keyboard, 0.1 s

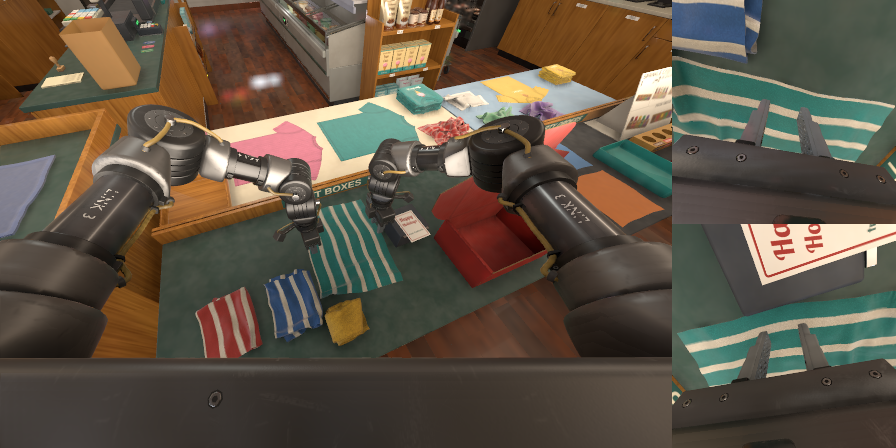R 145 644 455, 5 100 2, 34 0 -94, 36. L -79 644 375, 5 100 1, -34 1 94, 36. Base. Head 0 54. Camera 1505, 0 81 58, 100 0 0

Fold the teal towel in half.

-
